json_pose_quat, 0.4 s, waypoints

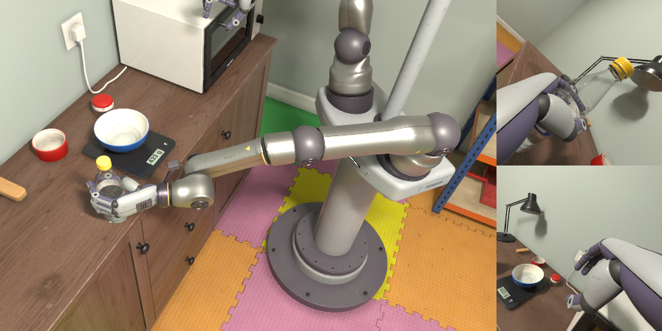R 479 -233 341, 47 -2 -88, 79 -44 43, 50, tips 16 18 137, 25 84 138, 6 85 138, -11 30 88. L 884 9 105, 61 -79 4, -79 -61 4, 6, tips 16 -39 134, 24 -67 135, 5 -57 134, -13 -65 133. Camera 908 775 997, -33 -58 -75, -91 41 9
{"right": {"position": [0.479, -0.233, 0.341], "rotation": [0.137, 0.826, 0.510, 0.198], "gripper": 0.050, "thumb": [0.016, 0.018, 0.137], "index": [0.025, 0.084, 0.138], "middle": [0.006, 0.085, 0.138], "ring": [-0.011, 0.030, 0.088]}, "left": {"position": [0.884, 0.009, 0.105], "rotation": [0.332, 0.630, -0.293, 0.638], "gripper": 0.006, "thumb": [0.016, -0.039, 0.134], "index": [0.024, -0.067, 0.135], "middle": [0.005, -0.057, 0.134], "ring": [-0.013, -0.065, 0.133]}}

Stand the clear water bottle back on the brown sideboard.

{"right": {"middle": [0.005, 0.084, 0.138]}, "left": {"gripper": 0.011, "thumb": [0.016, -0.037, 0.133], "index": [0.024, -0.069, 0.135], "middle": [0.005, -0.060, 0.134], "ring": [-0.013, -0.068, 0.133]}}
